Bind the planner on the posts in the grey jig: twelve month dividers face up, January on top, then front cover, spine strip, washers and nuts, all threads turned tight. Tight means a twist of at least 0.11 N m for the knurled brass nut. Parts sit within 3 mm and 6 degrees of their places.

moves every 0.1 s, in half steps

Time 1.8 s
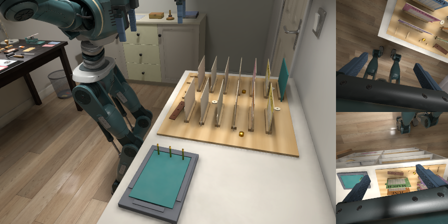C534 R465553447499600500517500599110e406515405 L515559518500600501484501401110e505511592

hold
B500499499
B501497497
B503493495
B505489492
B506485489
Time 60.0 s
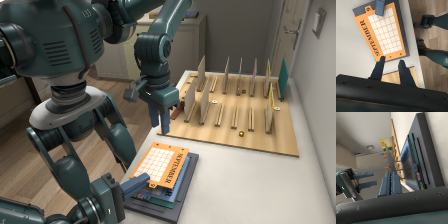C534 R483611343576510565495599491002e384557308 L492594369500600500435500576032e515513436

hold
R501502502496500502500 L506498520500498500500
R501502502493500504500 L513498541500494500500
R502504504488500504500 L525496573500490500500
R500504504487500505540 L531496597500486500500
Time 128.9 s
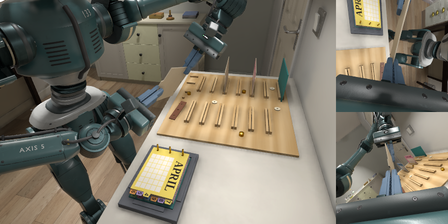C534 R492572382562491578572546448002e392558309 L510571406442581491428454552001e528523484

hold
L500500500500500500531
hold
hold
hold
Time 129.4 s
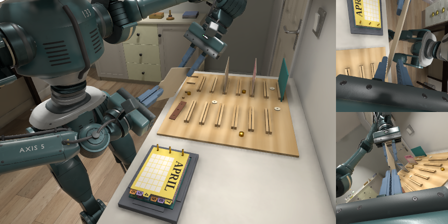C534 R492572382562491578572546448002e392558309 L510571406442581491428454552027e528523484

hold
hold
hold
R496504500 L503496501
R492510498501500502500 L507492501
R487520489504502507500 L508486498
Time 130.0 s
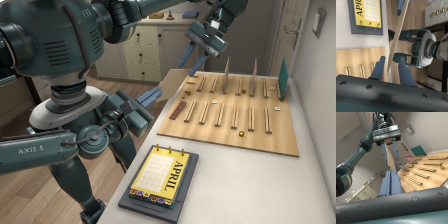C534 R491573382563491577571547448002e391559309 L511570406442581491428454552032e527523484

R483530473510504515500 L508486494501502497500
R480542441523506531500e463492495 L499492480500506491500
R476554413536508546500e460478492 L487502466500510482500
R476560392545510558500 L475514452498512476500
R476562388547512563500 L467522443499514473500e495474439
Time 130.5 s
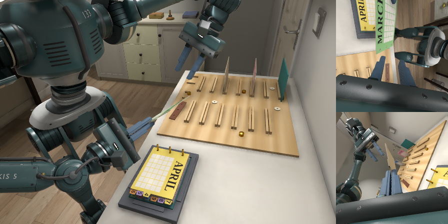C534 R486586362571496571543582462002e382556307 L508570398453588495427464558032e527520477

R476564392544512561500 L464528437500514470500e490470430
R479564405540510553500 L463532436499514469500
R484562427532508542500 L461548432498516467500
R489560445525506534500 L458562425498518462500
R493552461518504525500 L455574420498518462500
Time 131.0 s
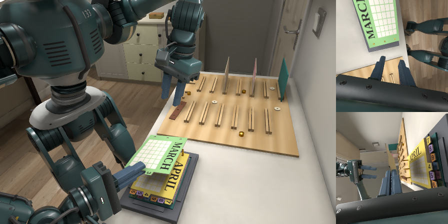C534 R481601343576505565505599486002e379553307 L499581382478598500428484568032e523514455

R494540472511504517500 L457574423499518464500
R497524486505502509500 L469558442498514471500
R499510494502500504500 L479540461499508480500
L492518481498504492500
L497506495
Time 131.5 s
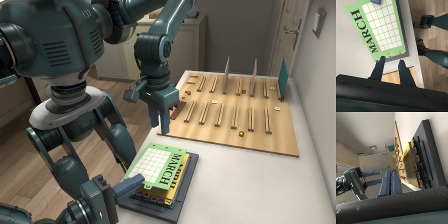C534 R480607339576508565496600492002e381554307 L492594368500600500435500576032e515515436

hold
hold
R504504507 L500500500
R508508514503500501500e512502501
R509512518
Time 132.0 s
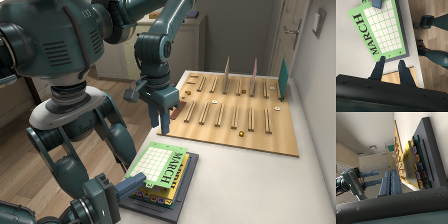C534 R481607341576508565496600493002e382555307 L492594368499600500435500576032e516515436

R508514516
R504514512
R501512506
R501508502
R501506502
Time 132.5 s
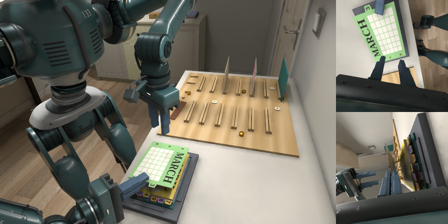C534 R482610343576508565496600493002e384557308 L492594368499600500435500576032e516515436

R500504500
R500504500498500501500
R500504500496500502500
R501504502494500501500
hold
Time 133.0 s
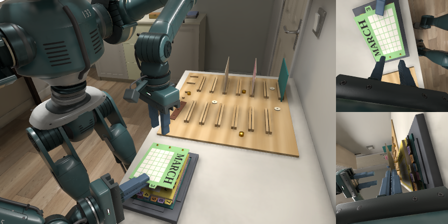C534 R482611343576510564495599490002e384557308 L492594368499600500435500576032e516515436

hold
hold
R500500500498500501500 L512500514500498500500
R500502500496500502531 L529498532500494500500
R501502502495500503500 L552496559499490498500
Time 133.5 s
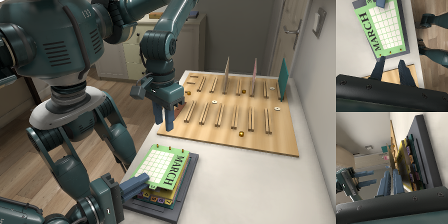C534 R482612343576512564495599488012e384556308 L496594373499600500433500574032e517514439

R501502502495500503500 L568496577499488498500
L583496592500486500500
L586496597501486502500
L588494600502484499500e519498612
L587494599502484499500e511502610
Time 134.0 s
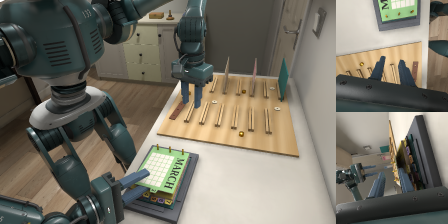C534 R482612343576514564494599486033e384555307 L517592397500600500423500564032e525514466

L588494600502484499500e506510613
L588496600500486500500e499516605
L588496600500486500500e494526603
R499500498 L588494600502484499500e492544600
R494500492 L589496602502484499500e486542589
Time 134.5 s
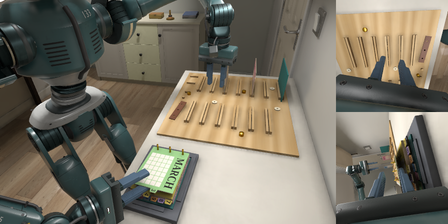C534 R482612343576514564494599486033e384555307 L537591421500600499416500554032e524520494

R488500482 L587496599502484499500e482538577
R480500467 L587494599502484499500e481538567
R476496456500500500507 L587498599502486499500
R475486452 L587500599500486500500
R473476453 L587502599500486500500
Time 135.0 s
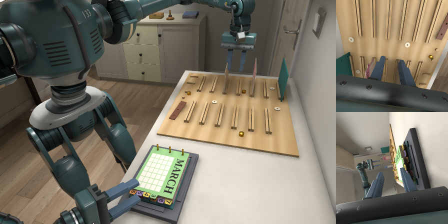C534 R477610333576514564494599486040e380553307 L562590451499600500409500541032e519529511

R477470462 L586504597502488499500
R482468471e483474498 L587506599502488499500
R492478484 L582506594500488500500
R496488493 L576506586499488498500e505496493
L560504565501492497500e506496490
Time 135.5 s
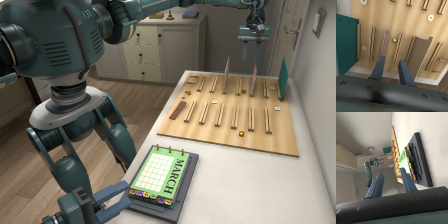C534 R474604328576514564494599486040e376549307 L583592475499600499405499531032e518532514

R499500498 L541500542501496497500e508498489
L519500519
L506500503
hold
hold
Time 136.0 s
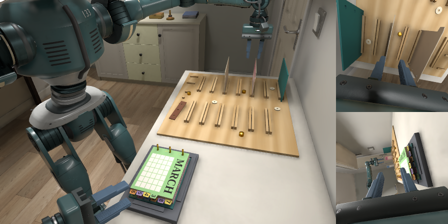C534 R473605327576514564494599486040e376548307 L586592479500600500405500530032e519532512

hold
hold
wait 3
L505506497
L509514495
L512526496
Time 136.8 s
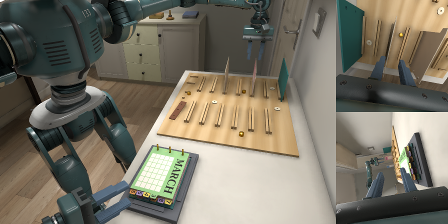C534 R474605327576514564494599486040e376548307 L587594478500600500405500530032e520532511

L514536497
L512542496
L509540495
L504530500
L502518499500500500468
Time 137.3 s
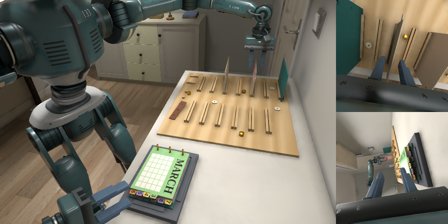C534 R474605327576514564494599486040e376548307 L590603478500600500405500530032e522534507

L500508500
hold
L500500500
hold
hold
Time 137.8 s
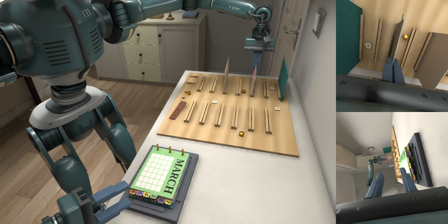C534 R474605327576514564494599486040e376548307 L590604478500600500405500530001e522534507

hold
hold
R501498502497500499500 L500498500
R502492508495500496500 L500492500
R504482516494498492500 L497482495
R509470529492496484500 L492472477499502503500
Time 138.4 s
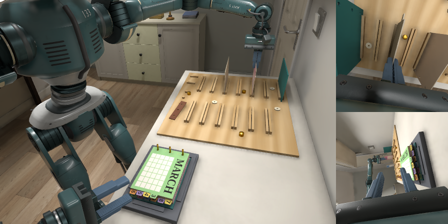C534 R474602330576513564498598482040e375548307 L589601477500600500405500530001e522534508

R514458543486494478500 L485464456
R516450551484494474500 L475464427498502508500
R516446555480494472500 L461466410497504511500
R516446555480494472500 L442468404497506515500e507476471
R516446555482494471500 L425466411496506518500
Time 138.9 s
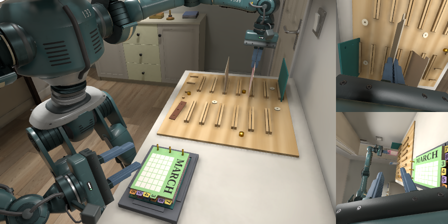C534 R478589343574505567523592468040e373547307 L579592456490600498406492534001e524530502

R516448555482494471500 L412464420493508522500
R515454558482492471500 L401462426494508523500
R517464557480492472500 L398462428494508523500
R517472557480494472500e522510499 L396460429494508523500
R516476555482494471500e522512499 L398460428493508524500
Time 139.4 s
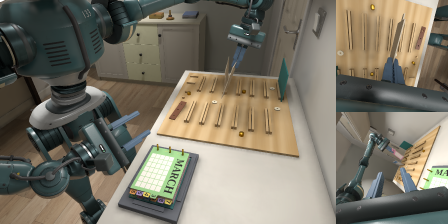C534 R483579358570498571548576456040e376549307 L553582436471595494412476541001e524526500

R516478555482494471500e525514500 L398460428493508524500
R516482555480494472500 L398462428494508523500
R514482556480494472500 L398460428495508525500
R515484553484494474500 L398462428495508525500e506482460
R516484551485494476500 L400462429493508524500
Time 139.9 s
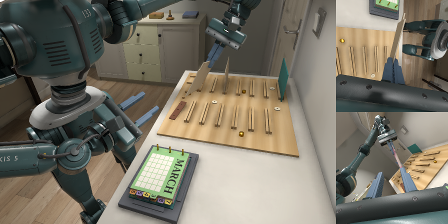C534 R487574373564492576567553449040e383554307 L527572417451587492422460549001e526522492

R519488544489496483500 L408468429493506520500
R519490535494498489500 L416474432495504516500
R518496529 L431486435497504511500
R517498523499500498500 L447496444498502505500
R514498518 L464502458499500503500
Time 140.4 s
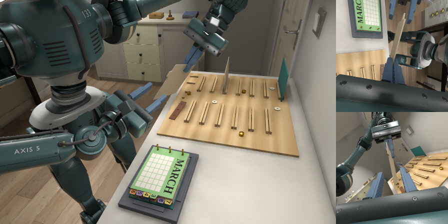C534 R491572381563491578572546448040e390557308 L508568401442581492428454552001e527520480

R510498510 L477502474
R505500504 L489502488
hold
hold
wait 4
L501498502
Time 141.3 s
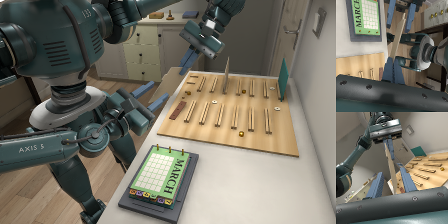C534 R492572382563491577572546447040e392558309 L506568398442581491428454552001e527520477

hold
hold
hold
R500500500500500500460
hold
hold
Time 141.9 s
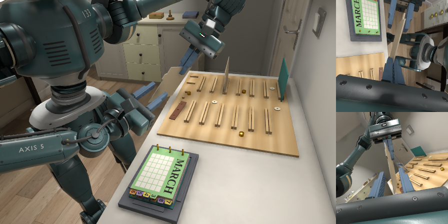C534 R492572382563491577572546447028e392558309 L506568398442581491428454552001e527520477

hold
hold
hold
hold
hold
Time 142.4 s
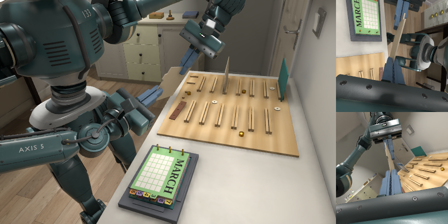C534 R492572382563491578572546448002e392558309 L506568398442581491428454552001e527520477

L500500500500500500531
hold
hold
hold
hold
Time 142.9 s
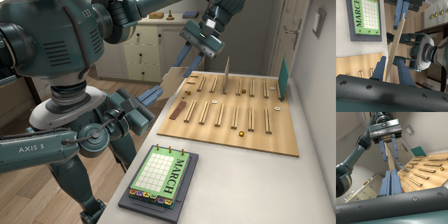C534 R492572382563491577571546447002e392558309 L506568398442581491428454552032e527520477

hold
R500502500 L502498499
R497506499 L504496500
R492514493502500504500 L507490501
R483524482507502510500e483496498 L509484500499502498500
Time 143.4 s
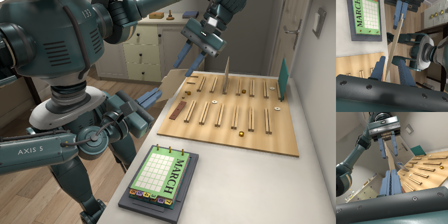C534 R491574381563491577571548448002e391558309 L508566398442581491428454552032e527519477

R480536459517504523500 L504488491499504494500
R477548428530508539500 L495498478500508487500
R477558401540510553500 L484510466500510479500
R475562386547512563500 L476518456499512473500
R476562388547512563500 L471524454498514471500
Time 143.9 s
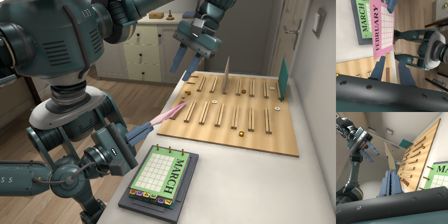C534 R485587359572497569537586465002e381555307 L505568391455589495426466559032e526515470

R478564396545510558500e486476496 L469528451500516470500
R482562416537508548500e501484497 L467542447499516469500e478476430
R487560434527508538500e506494499 L466562441499516464500
R491556453520506528500 L464578437498518462500
R493546465515504519500 L463588436498518462500
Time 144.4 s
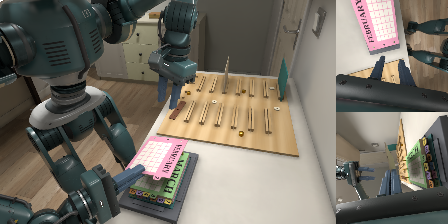C534 R481603340576506565501599489002e380552307 L496583376484599500430489570032e520510450

R496534480509502513500 L467580443498516467500
R499518489504502507500 L477558460498512476500
L486534478499508485500
L495514491
R500500500
